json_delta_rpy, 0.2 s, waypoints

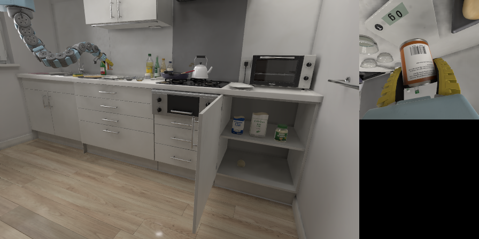R 623 412 884, 43 63 -65, -82 57 0, 65. Base. Camera 1437 -1600 920, -4 96 -29, 100 4 2

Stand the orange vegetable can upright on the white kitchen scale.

{"arm": {"position": {"x": 13.3, "y": 26.5, "z": -23.0}, "rotation": {"roll": 0.0, "pitch": 0.0, "yaw": -1.0}, "grip": 0.60}, "base": {"forward": 0.2, "left": -0.1, "turn_left": 0.0}}
